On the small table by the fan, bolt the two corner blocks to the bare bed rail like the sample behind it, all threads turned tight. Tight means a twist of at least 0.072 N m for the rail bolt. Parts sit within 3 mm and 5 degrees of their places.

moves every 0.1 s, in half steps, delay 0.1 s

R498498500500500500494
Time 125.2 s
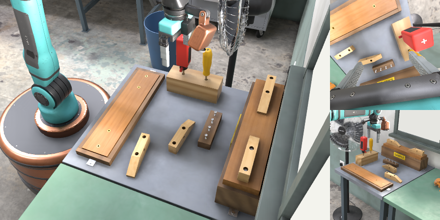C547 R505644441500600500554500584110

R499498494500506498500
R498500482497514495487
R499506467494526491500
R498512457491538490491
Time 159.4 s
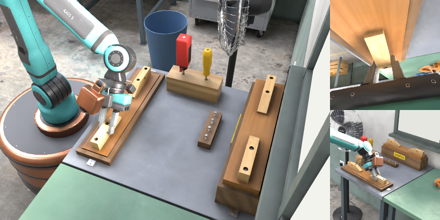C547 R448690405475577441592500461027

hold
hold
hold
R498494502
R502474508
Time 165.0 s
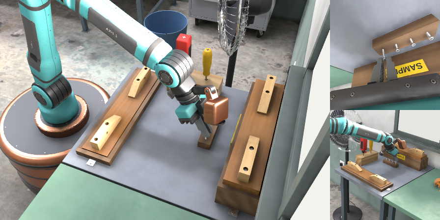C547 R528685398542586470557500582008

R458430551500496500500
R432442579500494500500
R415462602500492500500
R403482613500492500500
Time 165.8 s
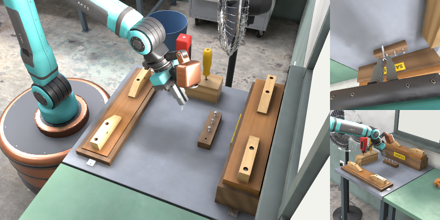C547 R509673421544585472552501585008

R398492620502488502500
R396494620500488500500
R396494618500488500500
R398498618500488500500
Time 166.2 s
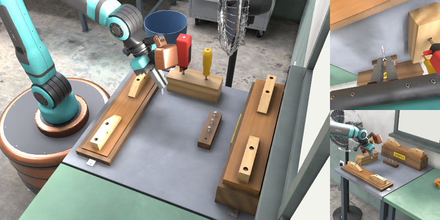C547 R493672440546586476547500588008

R401500613502490500500
R416504597502490502500
R432506577
R457504547
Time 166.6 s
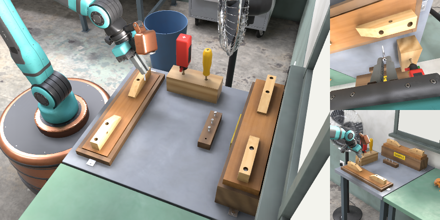C547 R476672459547585479541500591008

R477502524500498500500
hold
hold
hold
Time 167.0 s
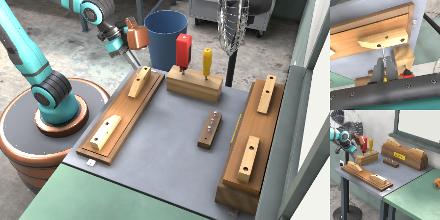C547 R473672463547586479540500592008

hold
R501500494502500500500
R501502485
R502506481503500497500
R500510484
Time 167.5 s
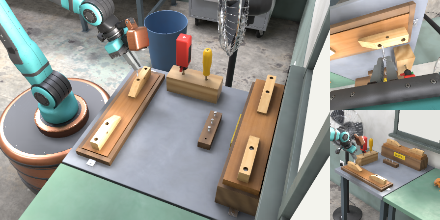C547 R473673462548586480540499592008

R499516488
R499522494
R498526498
R498530500
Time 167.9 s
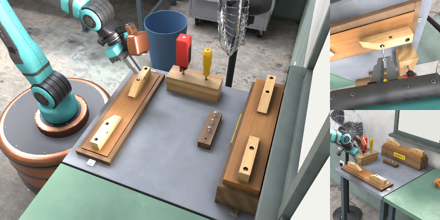C547 R473676460548585481540498592008

R496532501
R498532500
R496526501
R498520500
